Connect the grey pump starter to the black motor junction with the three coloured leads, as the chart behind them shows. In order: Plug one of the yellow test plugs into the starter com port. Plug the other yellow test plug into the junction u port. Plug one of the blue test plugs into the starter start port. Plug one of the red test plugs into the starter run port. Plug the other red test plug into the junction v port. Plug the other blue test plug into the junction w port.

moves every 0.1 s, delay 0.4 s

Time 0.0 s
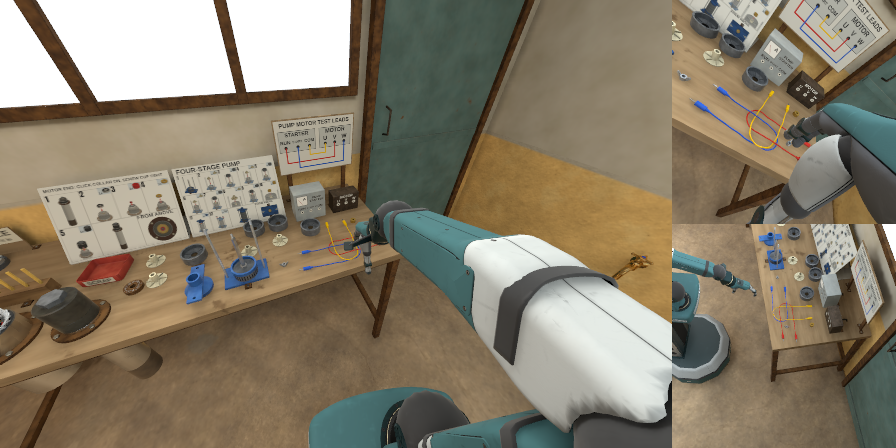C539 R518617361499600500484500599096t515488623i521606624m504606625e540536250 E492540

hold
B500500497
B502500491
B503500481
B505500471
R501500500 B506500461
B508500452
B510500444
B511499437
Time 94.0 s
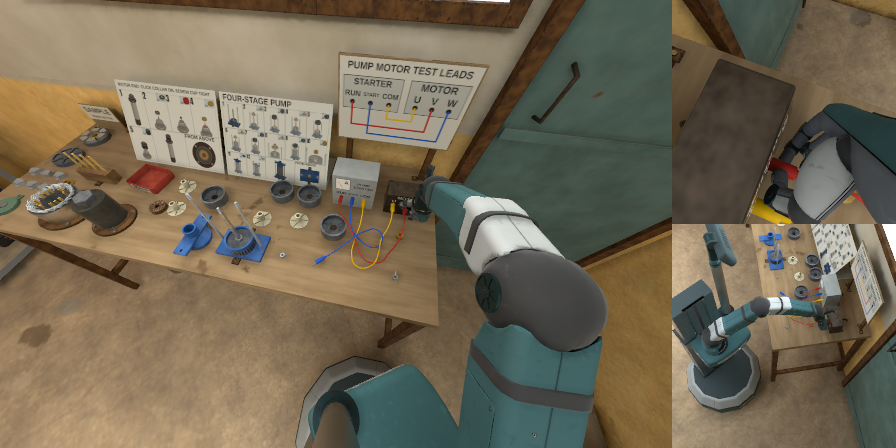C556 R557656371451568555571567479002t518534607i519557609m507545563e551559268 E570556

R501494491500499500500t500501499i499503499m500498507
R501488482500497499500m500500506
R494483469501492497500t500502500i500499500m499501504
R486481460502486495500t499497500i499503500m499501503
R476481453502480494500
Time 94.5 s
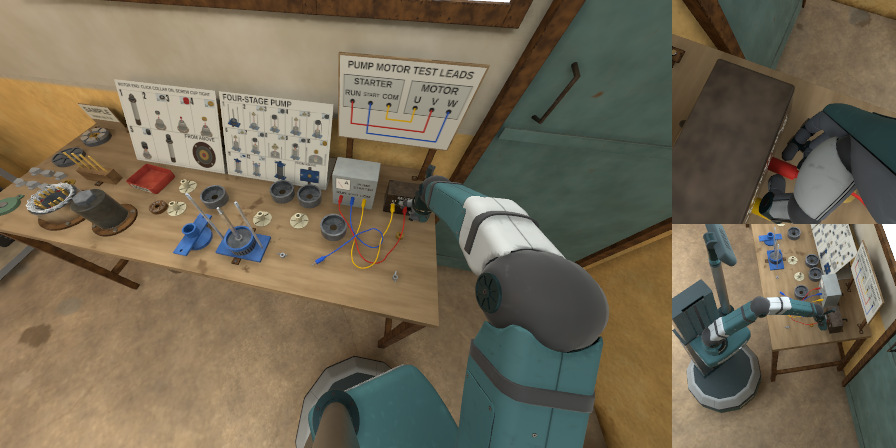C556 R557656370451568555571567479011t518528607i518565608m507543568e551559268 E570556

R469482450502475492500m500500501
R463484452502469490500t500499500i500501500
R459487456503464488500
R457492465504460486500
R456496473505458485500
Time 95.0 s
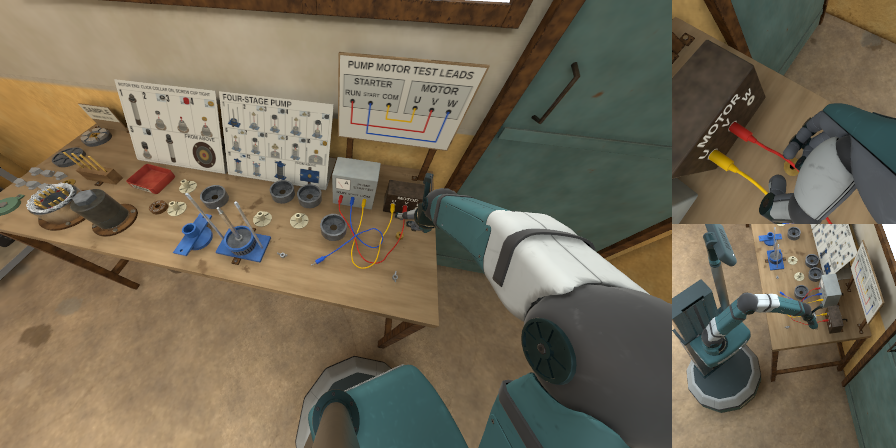C556 R550648351445570545579562499013t517527607i517567608m506543574e548546254 E570556

R455498479505457484500
R455498481506457484500
R455498481507457484500
R454499481508458484500
R454502484508458484500
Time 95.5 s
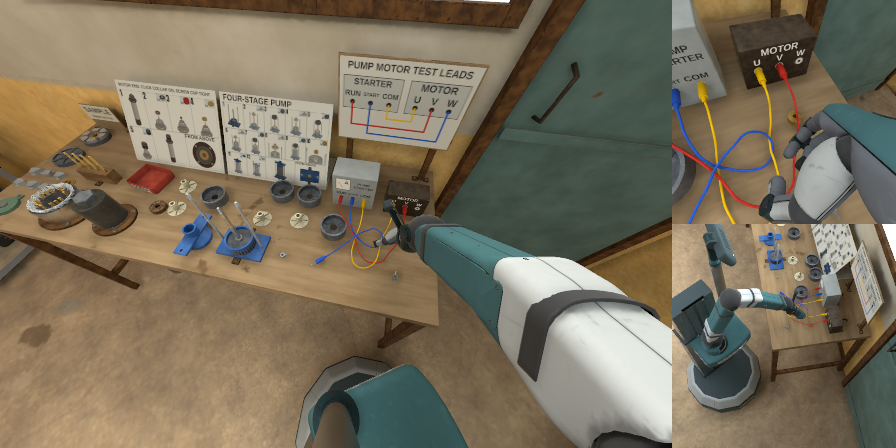C556 R530643331444582512572540556014t517526607i517568608m506543574e542536237 E570556

R456506489508459483500
R459513500509460483500
R463520511510464484500
R469525519509470486500
R476526522508477489500
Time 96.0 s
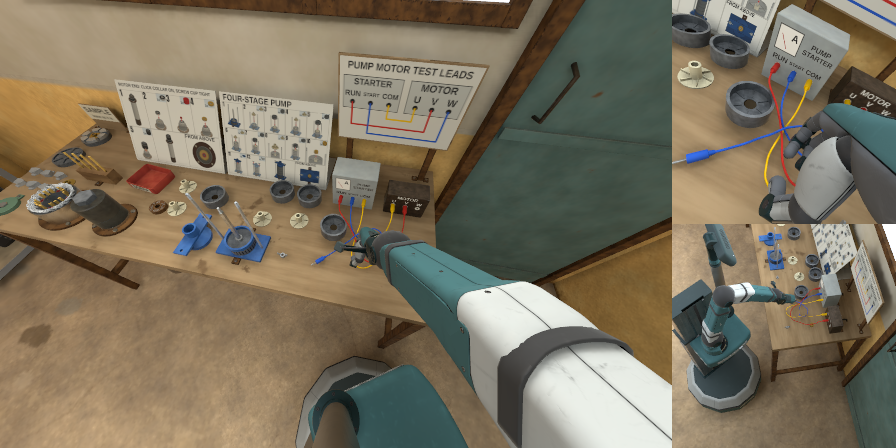C556 R510644321472596491519514597014t517526607i517568608m506543574e537534231 E570556

R483521520506484492500
R488515515505489495500
R493508508503494497500
hold
hold
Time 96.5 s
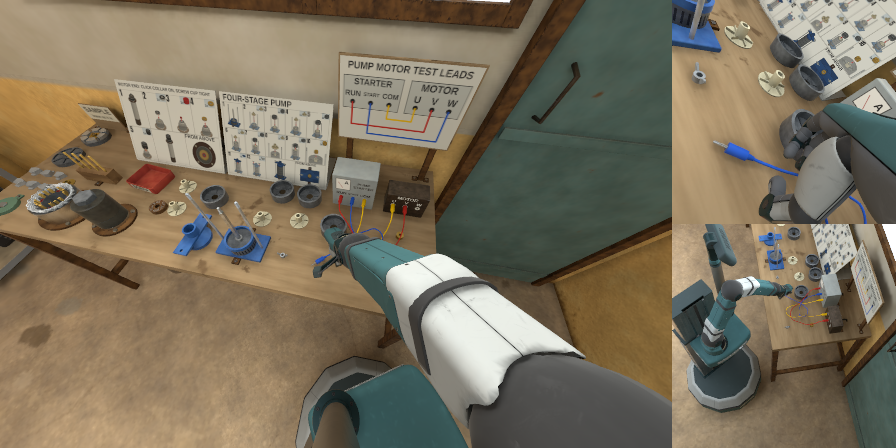C556 R496655328501600499467502594014t517526607i517568608m506543574e530539242 E570556

hold
R494505497500499500500
R489510494500498500500
R485516493500497500500
R485518493500497500500
R489518494500497500500
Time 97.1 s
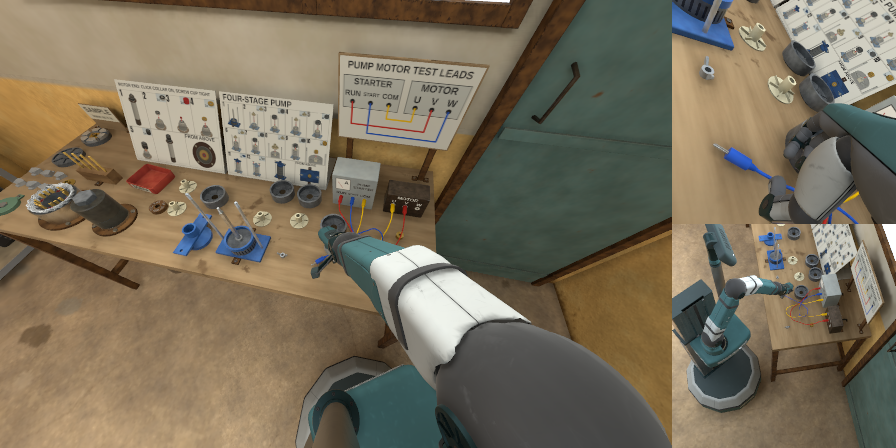C556 R494658332505600502460500592014t517526607i517568608m506543574e527542247 E570556

R493514497t500505500i500495500
R497509499
R499504500i501495500
Ri501495500
R500500499i501495500
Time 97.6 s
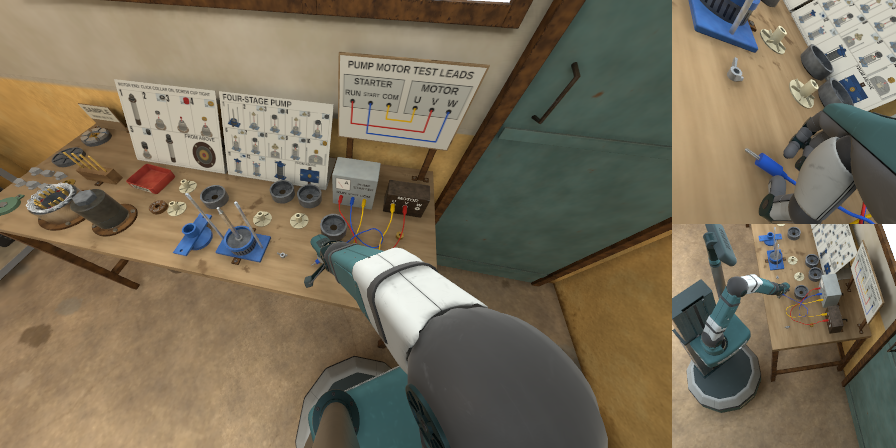C556 R488665328505600502455500590014t517526607i517568608m506543574e524545250 E570556

Rt500502500i500495500
Rt500503500i500495500
Rt501500500i500499500
Rt501501498i501498498m500500499
Rt501503497i501496497m500500497
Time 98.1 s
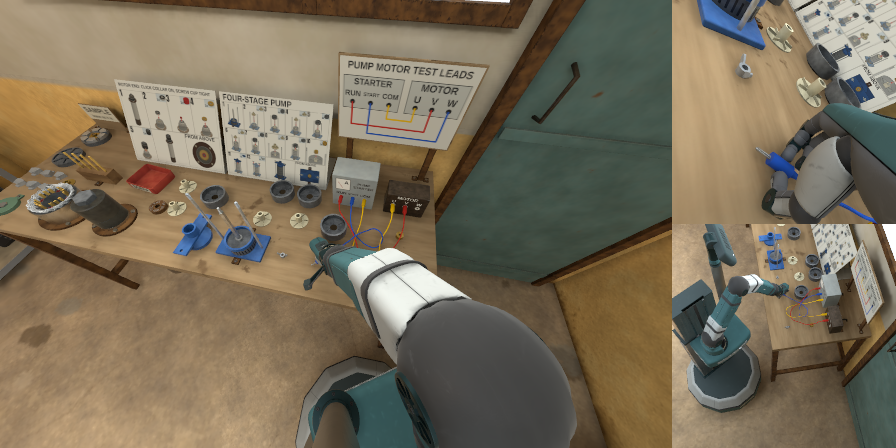C556 R487668328505600502455500589005t517532607i518560608m506543574e523547252 E570556

Rt501505497i501495497
Rt500504498m500500497
R500500500499502501500t500503499m500500497
R500500500498507504500i500496498m500500497
R501500500497513509500t499502500i500496499m500500497
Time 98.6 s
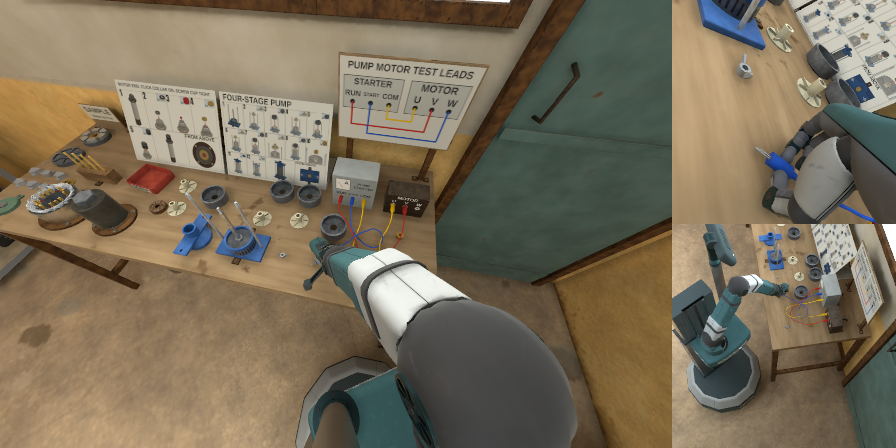C556 R487668328505600502455500589003t518533606i519558608m506543573e523546251 E570556

R501500500497519513500t499501499m500500497
R501500499496522516500
R501501499497523517500t500501499i501497498m500501499
R501501499498523518500
R501501499500522519500m500500501
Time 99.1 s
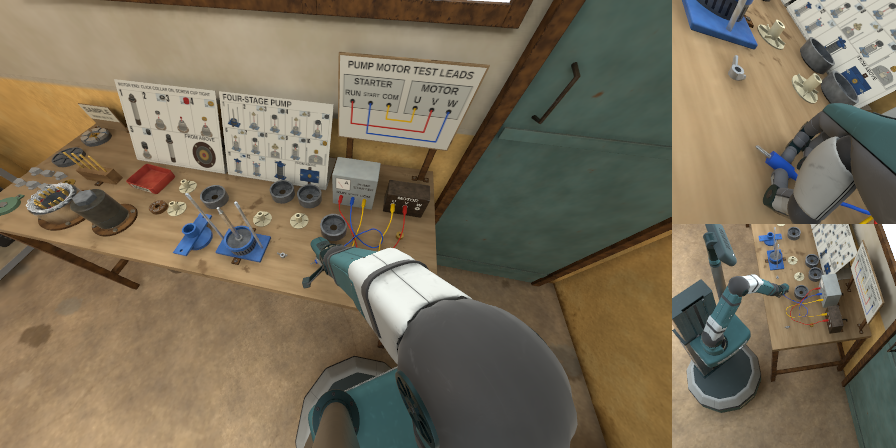C556 R487668328498600500464500593002t518534606i518558608m506543568e523546252 E570556

R502501499501519518500i500497499
R502502499501515515500
R501501500501510510500m500500501
R500501500500505505500
hold
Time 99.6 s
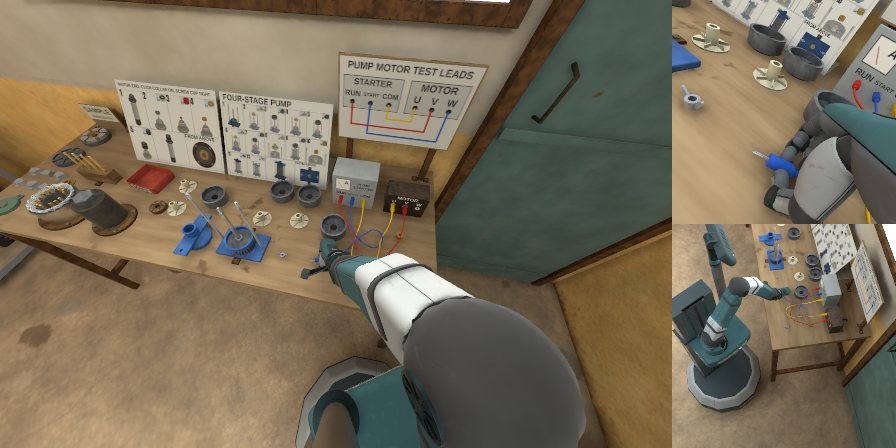C556 R486668328467594502503499600002t517534606i519558608m506544566e524546252 E570556

hold
hold
Rt500504498i501494497m500500501
Rt501510495i502489494m500501500
R500500500t502515492i504484490m500501498
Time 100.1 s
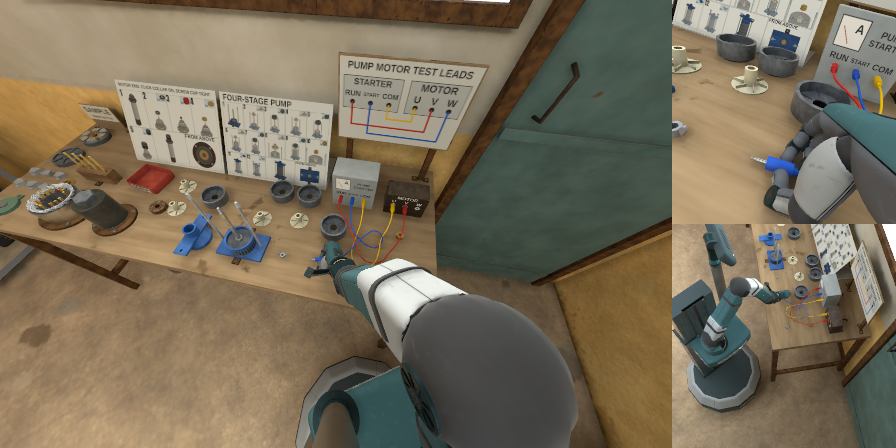C556 R486668328454588509519500598002t517534606i518558608m506544567e524547253 E570556

R500497500i503485491m500500497
R500494500t502516491i503485491m500500497
R500489499m500500497
R500487499m500501498
R500487500
R500491500
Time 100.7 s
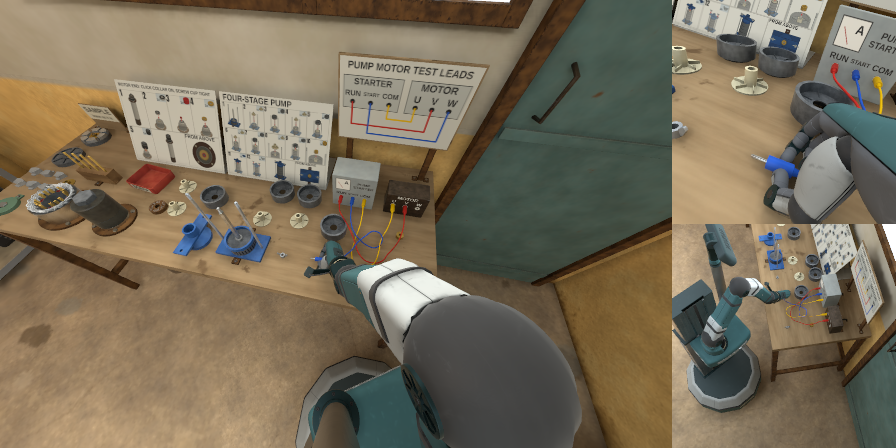C556 R486667328454588509519500598001t518534606i519556607m506544565e524547252 E570556

hold
hold
R500500500
hold
R501498500
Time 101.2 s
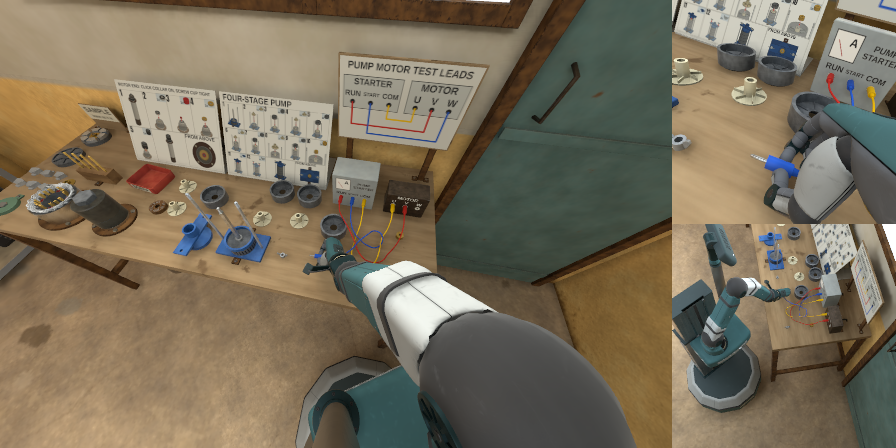C556 R486662328454588509519500598002t518534606i519557607m506545563e525544249 E570556

R504490501499502501500
R509480503498505502500
R515467505496509504500
R521459506493512505500
R533456510491518508500
R544459513489524510500
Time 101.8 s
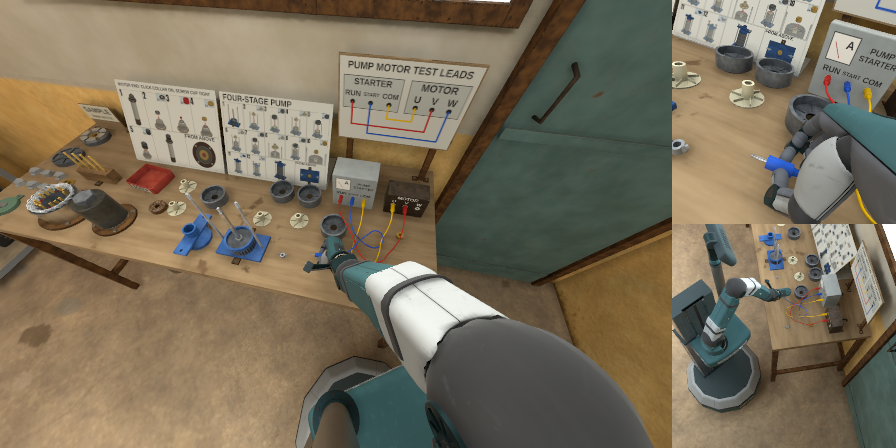C556 R487659328453588509521502598002t518534606i519557607m506545563e526543247 E570556

R553467516487530512500
R559474517486532512500
R562481517487534512500
R564485517488535513500
R565494518488536512500
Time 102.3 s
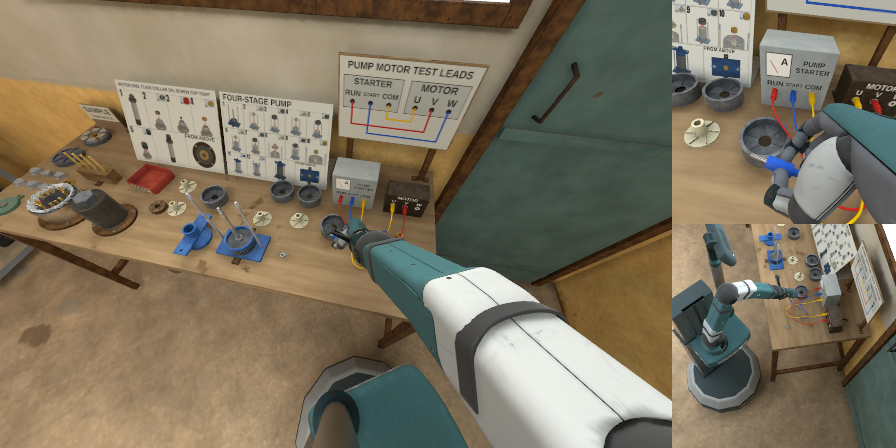C556 R502639333445582512549520585002t518534606i519557607m506545563e534535235 E570556

R566503518489535512500
R566512518490535511500
R564516518490534511500
R557522518491531509500
R549529518493526507500
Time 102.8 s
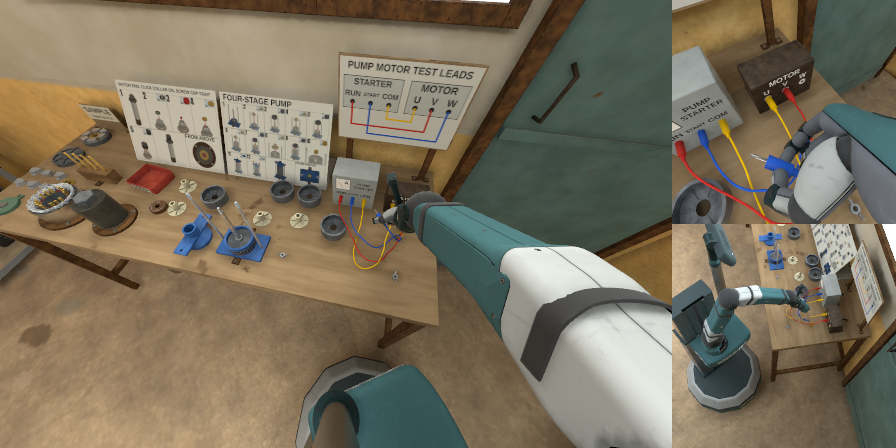C556 R532631343440574531579550536002t518534606i519557607m506545563e542535236 E570556

R535534517496518505500
R523536516498511503500
R513533514499507502500
R509527513499504501500
R506519511
